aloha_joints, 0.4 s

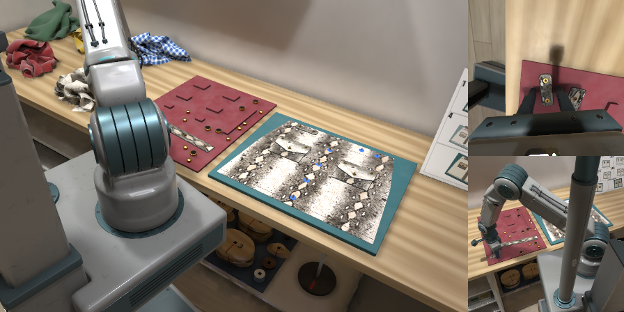R joints -67 50 -11 104 19 28 108, 321 432 21, 0 0 -100, 90 43 0, 41. Torso joints 522. Base. Camera -211 -485 712, 58 53 -62, 70 -72 4
[-1.174, 0.876, -0.194, 1.810, 0.330, 0.488, 1.885, 0.37, 0.522, 0.000, 0.000, 0.000]

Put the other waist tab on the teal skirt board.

[-1.167, 0.874, -0.189, 1.816, 0.333, 0.476, 1.878, 0.12, 0.522, 0.000, 0.000, 0.000]
